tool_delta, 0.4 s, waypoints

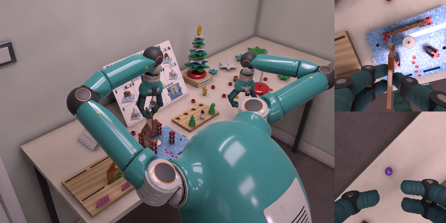R 346 853 1245, 0 100 0, -100 0 -3, 24, tips 0 -21 130, 12 20 130, -12 20 130. L -68 727 1011, -8 100 -3, 92 9 37, 0, tips 0 10 145, 12 -8 146, -12 -8 147. Base. Camera 937, 0 58 82, 100 0 0

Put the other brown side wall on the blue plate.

R500500500500500500501t500500500i500500500m500500500 L539576513500497462499t500485493i500511495m500512494 B500500500
